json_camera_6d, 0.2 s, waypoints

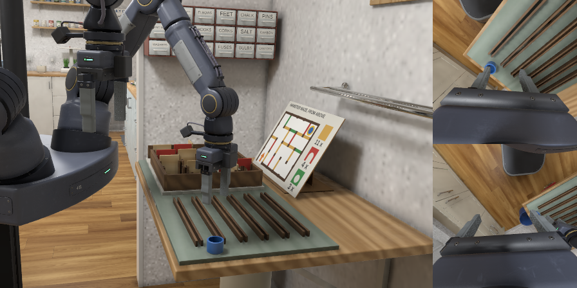R -198 -44 783, -4 97 22, 22 -21 95, 110. L -1 122 1048, -4 97 23, 56 -17 81, 64. Base. Camera 1265, 4 -97 -22
{"right": {"position": [-0.198, -0.044, 0.783], "rotation": [-0.976, -0.088, 0.201, 0.215, -0.211, 0.954], "gripper": 0.110}, "left": {"position": [-0.001, 0.122, 1.048], "rotation": [-0.829, -0.162, 0.535, 0.558, -0.168, 0.813], "gripper": 0.064}, "base": [0.000, 0.000, 0.000]}

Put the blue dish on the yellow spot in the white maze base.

{"right": {"position": [-0.198, -0.044, 0.783], "rotation": [-0.976, -0.088, 0.201, 0.215, -0.211, 0.954], "gripper": 0.110}, "left": {"position": [0.000, 0.152, 1.010], "rotation": [-0.859, -0.149, 0.489, 0.510, -0.174, 0.842], "gripper": 0.064}, "base": [0.000, 0.000, 0.000]}
